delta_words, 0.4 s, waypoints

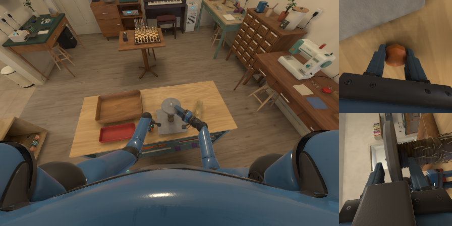R 50 707 451, -77 0 64, 0 100 0, 50. L -165 942 391, 0 100 0, -39 0 -92, 38. Base. Camera 962, 0 86 51, 100 0 0

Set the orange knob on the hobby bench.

R right 1 close 47 L right 0 open 17
